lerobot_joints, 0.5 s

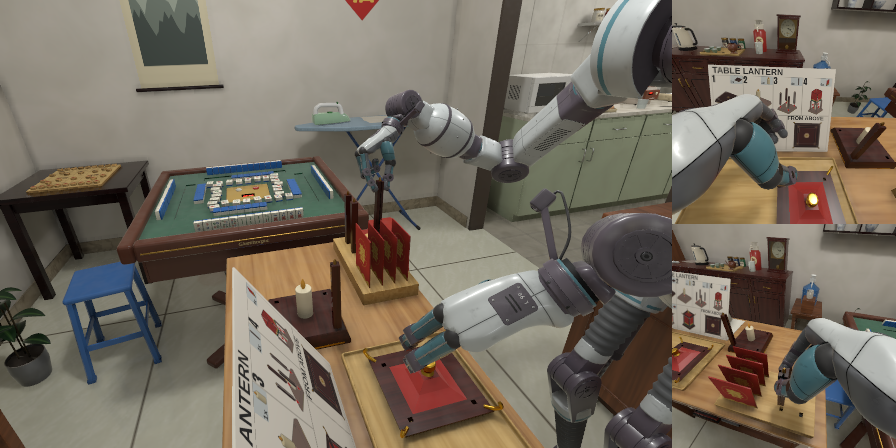R joints 8 42 24 118 68 -79 17, 543 -428 237, 1 47 -88, 100 -2 1, 4, tips 21 39 153, 25 72 155, 9 55 79. L joints 42 45 -39 120 31 -65 78, 663 111 207, 14 -53 -84, -97 -24 -1, 57, tips 22 -20 153, 30 -97 154, 5 -97 154. Torso joints 538. Camera 888 447 576, -22 -87 -44, -97 26 -3
{"right_j1.pos": 8.2, "right_j2.pos": 41.7, "right_j3.pos": 23.7, "right_j4.pos": 117.6, "right_j5.pos": 67.9, "right_j6.pos": -79.0, "right_j7.pos": 17.1, "right_grip.pos": 4, "right_thumb_x.pos": 21.2, "right_thumb_y.pos": 38.5, "right_thumb_z.pos": 153.1, "right_index_x.pos": 24.7, "right_index_y.pos": 71.7, "right_index_z.pos": 155.1, "right_middle_x.pos": 8.9, "right_middle_y.pos": 55.0, "right_middle_z.pos": 78.9, "left_j1.pos": 42.1, "left_j2.pos": 44.6, "left_j3.pos": -39.2, "left_j4.pos": 120.1, "left_j5.pos": 30.9, "left_j6.pos": -64.8, "left_j7.pos": 78.1, "left_grip.pos": 48, "left_thumb_x.pos": 21.6, "left_thumb_y.pos": -19.5, "left_thumb_z.pos": 152.8, "left_index_x.pos": 30.0, "left_index_y.pos": -96.5, "left_index_z.pos": 154.3, "left_middle_x.pos": 5.3, "left_middle_y.pos": -96.6, "left_middle_z.pos": 154.4, "t1.pos": 538.2}

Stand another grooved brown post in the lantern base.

{"right_j1.pos": 17.3, "right_j2.pos": 41.4, "right_j3.pos": 17.2, "right_j4.pos": 125.7, "right_j5.pos": 50.4, "right_j6.pos": -85.3, "right_j7.pos": 44.4, "right_grip.pos": 0, "right_thumb_x.pos": 22.5, "right_thumb_y.pos": 48.4, "right_thumb_z.pos": 150.5, "right_index_x.pos": 26.1, "right_index_y.pos": 62.3, "right_index_z.pos": 152.1, "right_middle_x.pos": 8.9, "right_middle_y.pos": 55.0, "right_middle_z.pos": 78.8, "left_j1.pos": 42.0, "left_j2.pos": 44.6, "left_j3.pos": -39.3, "left_j4.pos": 120.0, "left_j5.pos": 30.9, "left_j6.pos": -64.7, "left_j7.pos": 78.1, "left_grip.pos": 48, "left_thumb_x.pos": 21.6, "left_thumb_y.pos": -19.4, "left_thumb_z.pos": 152.8, "left_index_x.pos": 30.0, "left_index_y.pos": -96.4, "left_index_z.pos": 154.3, "left_middle_x.pos": 5.4, "left_middle_y.pos": -96.6, "left_middle_z.pos": 154.3, "t1.pos": 538.9}
